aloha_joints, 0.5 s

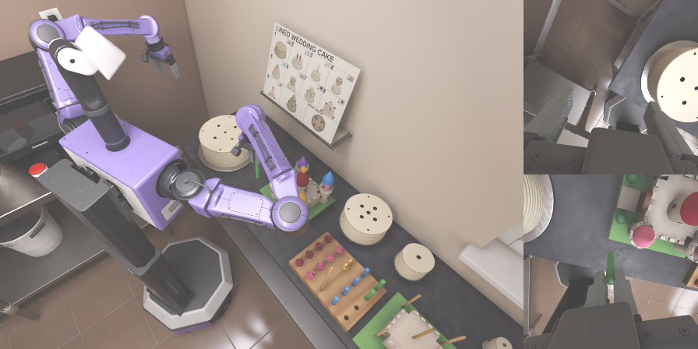R joints 100 83 97 138 -39 -122 93, 354 -274 274, 8 -1 -100, 8 -100 2, 12. L joints 162 31 16 98 -16 -78 42, 522 299 354, 14 0 -99, 1 -100 0, 94. Torso joints 765. Base. Camera -213 -673 1073, 51 34 -79, 54 -84 -2
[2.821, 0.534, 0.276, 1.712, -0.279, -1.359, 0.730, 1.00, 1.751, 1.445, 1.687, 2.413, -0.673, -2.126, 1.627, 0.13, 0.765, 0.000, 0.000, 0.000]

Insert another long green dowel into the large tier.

[2.821, 0.535, 0.276, 1.713, -0.279, -1.359, 0.730, 1.00, 1.747, 0.782, 1.638, 2.095, -0.760, -2.034, 1.927, 0.00, 0.765, 0.000, 0.000, 0.000]
